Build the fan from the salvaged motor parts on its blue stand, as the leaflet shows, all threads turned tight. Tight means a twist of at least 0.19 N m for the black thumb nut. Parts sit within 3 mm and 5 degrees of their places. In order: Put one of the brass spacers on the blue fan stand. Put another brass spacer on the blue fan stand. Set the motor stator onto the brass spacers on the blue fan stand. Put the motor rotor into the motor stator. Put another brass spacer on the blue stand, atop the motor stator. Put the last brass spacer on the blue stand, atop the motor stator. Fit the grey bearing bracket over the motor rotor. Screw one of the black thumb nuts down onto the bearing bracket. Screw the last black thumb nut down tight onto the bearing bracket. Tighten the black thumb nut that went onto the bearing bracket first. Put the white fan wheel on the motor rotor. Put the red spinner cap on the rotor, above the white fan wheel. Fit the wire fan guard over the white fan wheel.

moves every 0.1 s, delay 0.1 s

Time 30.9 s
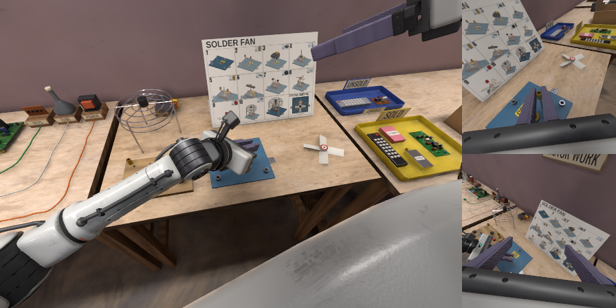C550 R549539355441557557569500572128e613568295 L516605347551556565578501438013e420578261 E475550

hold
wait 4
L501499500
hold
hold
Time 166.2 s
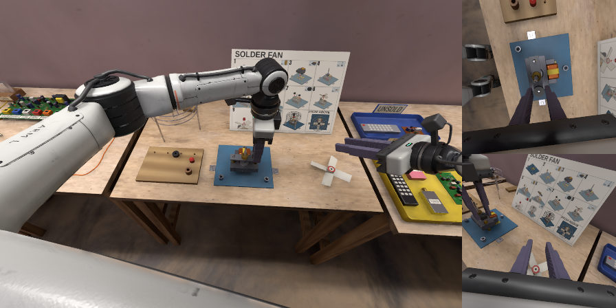C551 R583609347456557569585500553032e622577226 L520621344500600500506500600030e450551316 E513551

hold
L500500500500503500500
L500500500500514500500
L500500500500526500500
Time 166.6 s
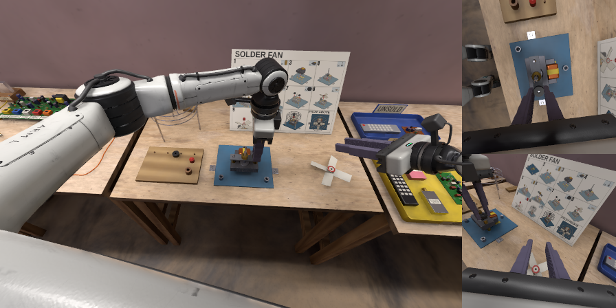C551 R583609347456557569585500553032e622577226 L520621344500600500510500600024e450551316 E513551

L500500500500532500500e500495501
L500500500500530500500
L500500500500519500500
hold
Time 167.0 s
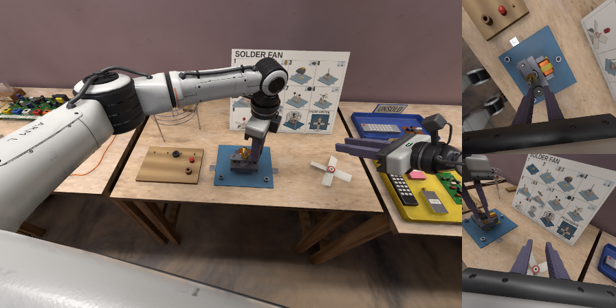C551 R583609347456557569585500553032e622577226 L520621344500600500547500589024e450550316 E513551

hold
hold
L500499500500501500510
L500499500500500500506
hold
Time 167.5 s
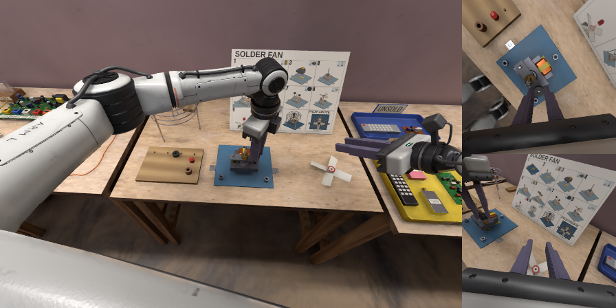C551 R583609347456557569585500553032e622577226 L520621344500600500552500585024e450549316 E513551

hold
hold
L500500500
L500496500
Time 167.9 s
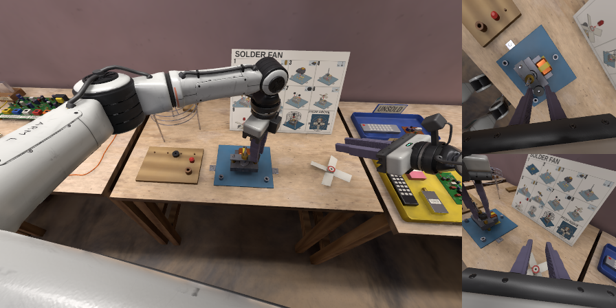C551 R583609347456557569585500553032e622577226 L520621344500600500552500586030e450549316 E513551

L500488500
L500486500500489500500
L500493500500468500500
L500499500500454500500
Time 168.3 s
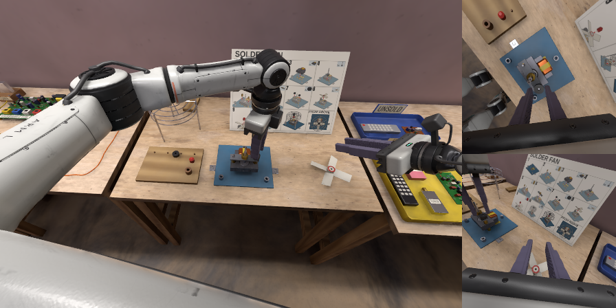C551 R583609347456557569585500553032e622577226 L520616344500600500540500592030e450548316 E513551

L500501500500449500500e500501500
L500500500500448500500
L500500500500448500500
L500500500499449500500
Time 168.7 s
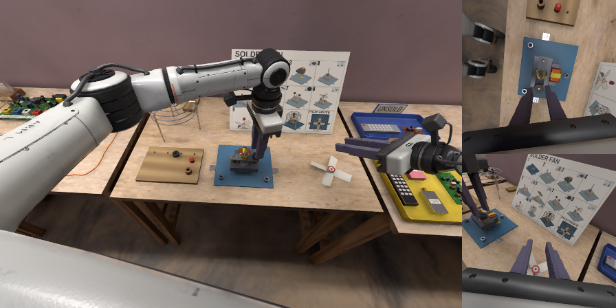C551 R583609347456557569585500553032e622577226 L520616344501600500466500594030e450549316 E513551

L500500500499449500500e502501500
L500500500500460501500
L500500500500481500500
L500500500500495500500
